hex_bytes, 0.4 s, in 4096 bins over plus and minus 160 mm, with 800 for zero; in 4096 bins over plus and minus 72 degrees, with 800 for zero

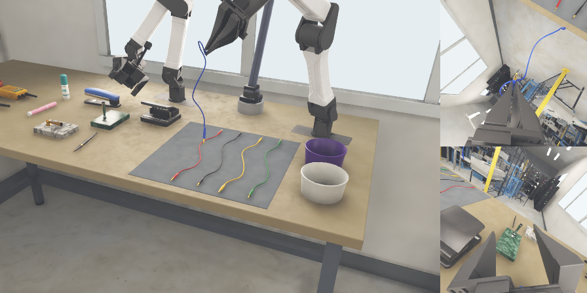R -310 453 1404, -14 13 -98, -77 -64 3, 75. L -20 237 959, -66 56 -50, 75 53 -40, 5. Camera 1433, 1 46 89, 100 -3 0

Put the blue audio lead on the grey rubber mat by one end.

800800800800800800000AA65F8A408148AE675FFF
